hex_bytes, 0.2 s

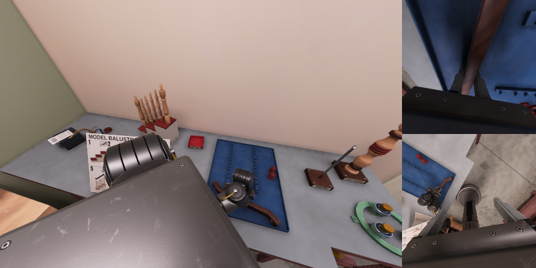R 395 193 20, 0 100 0, 50 0 -87, 110. L 230 732 274, 22 97 -13, 45 1 89, 23. Base. Head 60 42. Camera 759, 0 67 74, 100 0 0

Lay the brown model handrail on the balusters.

8008008008008008000007F87FC7EF800800800FF4800800800800800
